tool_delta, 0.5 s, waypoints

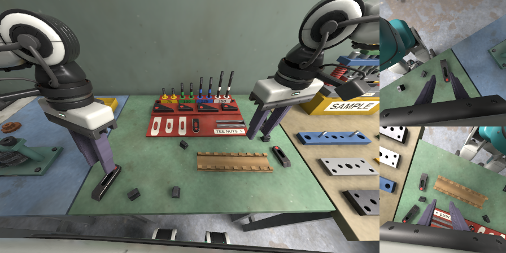R 206 295 241, 0 100 0, -97 0 -25, 42. L -225 301 146, -9 97 -24, -93 0 38, 44. Base. Head 3 48. Camera 392, 0 74 67, 100 0 0

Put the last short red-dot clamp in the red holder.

R501500500 L499500500 B500500538 E499500
